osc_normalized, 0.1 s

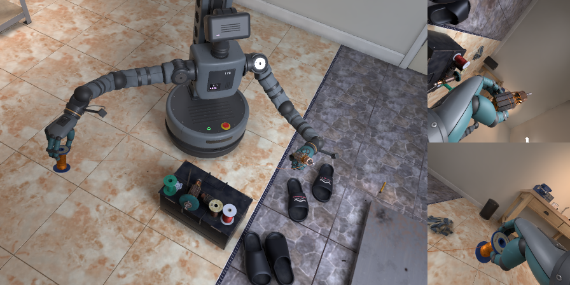R 412 -690 527, 35 -27 -89, 64 -63 45, 27, tips 16 24 123, 24 70 125, 6 63 125, -10 43 55, -22 42 50. L 574 188 467, 22 -59 78, -52 60 60, 34, tips 16 -21 125, 24 -72 126, 6 -68 126, -10 -43 56, -22 -42 51. Camera 1254 -508 1595, -57 26 -78, 29 95 11

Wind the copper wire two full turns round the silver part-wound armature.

[-0.004, 0.048, 0.049, -0.013, 0.012, 0.035, 0.74, 0.000, 0.000, 0.000, 0.000, 0.000, 0.000, 0.000, 0.000, 0.000, 0.000, 0.000, 0.000, 0.000, 0.000, 0.000, 0.055, 0.027, -0.030, 0.061, 0.084, 0.036, 0.60, 0.000, 0.000, 0.000, 0.000, 0.000, 0.000, 0.000, 0.000, 0.000, 0.000, 0.000, 0.000, 0.000, 0.000, 0.000]
